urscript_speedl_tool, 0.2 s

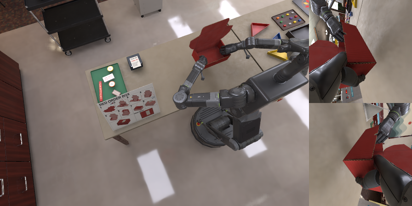R 558 1178 908, -25 80 54, -91 0 -42, 5, tips 15 37 124, 21 57 125, 4 57 124, -12 58 121, -27 58 109. L 335 1178 798, -27 79 55, -90 0 -44, 5, tips 13 -35 124, 21 -55 125, 4 -56 124, -12 -57 121, -27 -57 109. Base. Camera 1309, -3 94 35, 100 3 0

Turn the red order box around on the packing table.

speedl(in_tool([-0.001, -0.002, 0.002, 0.00, 0.00, 0.00]), a=5) # right
rq_move(255) # right
set_thumb([0.000, 0.000, 0.000]) # right
set_index([0.000, 0.000, 0.000]) # right
set_middle([0.000, 0.000, 0.000]) # right
set_ring([0.000, 0.000, 0.000]) # right
set_little([0.000, 0.000, 0.000]) # right
speedl(in_tool([-0.001, -0.002, 0.002, 0.00, 0.00, 0.00]), a=5) # left
rq_move(255) # left
set_thumb([0.000, 0.000, 0.000]) # left
set_index([0.000, 0.000, 0.000]) # left
set_middle([0.000, 0.000, 0.000]) # left
set_ring([0.000, 0.000, 0.000]) # left
set_little([0.000, 0.000, 0.000]) # left
set_base([-0.101, 0.123, -0.14])
